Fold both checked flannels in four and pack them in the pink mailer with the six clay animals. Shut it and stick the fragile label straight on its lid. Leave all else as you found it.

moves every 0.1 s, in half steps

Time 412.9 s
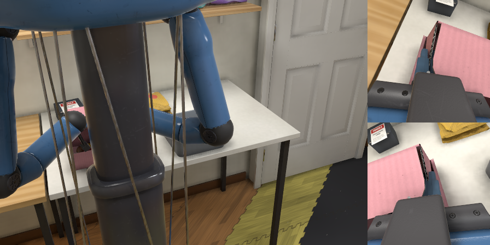C528 R440661564476548585597508522002e524627476 L393662548465548580589492544006e388627425

R501516491512498503500 L504512493511500504500
L502506497
R499504497500500500500 L501502498502500501500
L500500500500500500506
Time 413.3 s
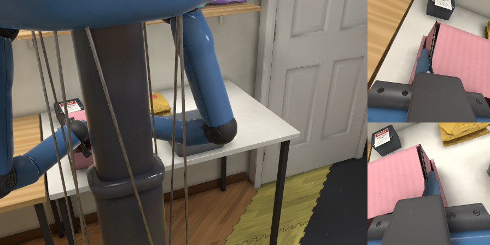C528 R441663563475542587597509523002e526626476 L394663546464543583589491544006e386627424

hold
hold
hold
hold
R500506496503500499500 L501504498505500503500
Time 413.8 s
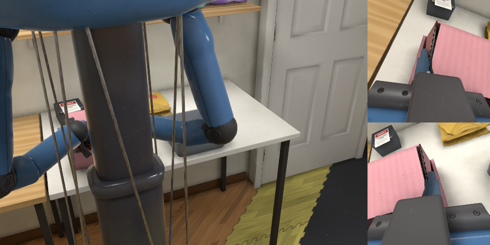C528 R440663563475542588597509523002e526626476 L394663546464543583589491544006e386627424

R502512492506500501500 L503510495511500504500
R503518490512500503500 L503516490516500505500
R503522490516500505500 L503520490519500507500
R503522490518500506500 L505522491519500507500
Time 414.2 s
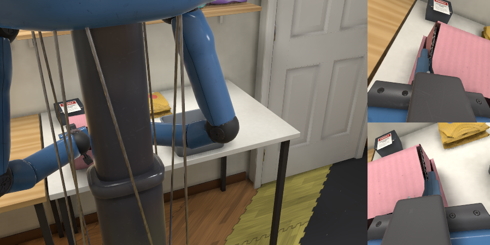C528 R441666561474532591597510524003e527626478 L394667545462531587590489543006e384627424

R502522492518500506500 L505522491519500507500
R501522494518500506500 L502522492518500508500
R501520494516500505500 L503520495517500507500
R500514496511500504500 L502514497511500504500
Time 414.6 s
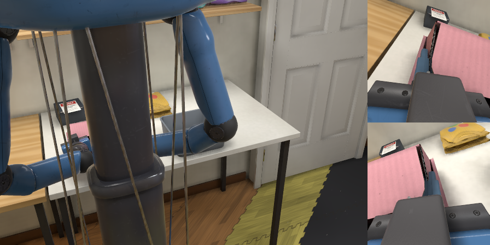C528 R442671560473517595596511526002e526627481 L395671543460516590590488542006e383627427

R499510497508500502500 L502510497510500503500
L501506498
R500502500
hold
hold
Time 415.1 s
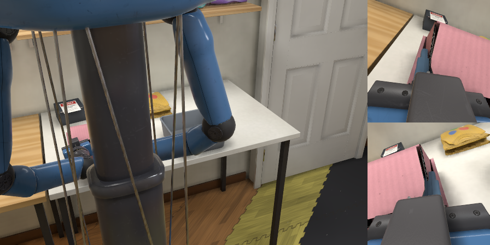C528 R442672559472512595596511526002e525627482 L395672543460512591590488541006e384628428

R500500500498502499518
hold
hold
hold
